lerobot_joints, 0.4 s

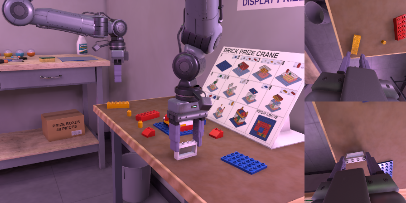R joints 64 31 -123 86 -42 -20 34, 364 -205 39, 0 0 -100, 94 33 0, 63. L joints -34 -11 15 122 5 -87 -25, 218 312 127, 0 0 -100, -3 -100 0, 30. Torso joints 638. Base. Camera 148 -866 332, 18 95 -25, 98 -18 1
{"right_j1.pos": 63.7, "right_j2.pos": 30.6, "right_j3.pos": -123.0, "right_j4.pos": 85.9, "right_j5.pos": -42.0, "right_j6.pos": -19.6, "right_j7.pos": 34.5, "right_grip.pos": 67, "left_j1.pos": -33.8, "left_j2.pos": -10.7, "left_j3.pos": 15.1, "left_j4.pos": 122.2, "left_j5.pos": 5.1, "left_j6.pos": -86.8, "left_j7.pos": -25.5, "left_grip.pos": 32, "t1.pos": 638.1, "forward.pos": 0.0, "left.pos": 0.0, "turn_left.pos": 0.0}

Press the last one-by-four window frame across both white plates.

{"right_j1.pos": 65.9, "right_j2.pos": 31.1, "right_j3.pos": -121.1, "right_j4.pos": 90.4, "right_j5.pos": -46.2, "right_j6.pos": -20.8, "right_j7.pos": 38.1, "right_grip.pos": 56, "left_j1.pos": -33.8, "left_j2.pos": -10.7, "left_j3.pos": 15.2, "left_j4.pos": 122.2, "left_j5.pos": 5.1, "left_j6.pos": -86.8, "left_j7.pos": -25.5, "left_grip.pos": 32, "t1.pos": 638.1, "forward.pos": 0.0, "left.pos": 0.0, "turn_left.pos": 0.0}
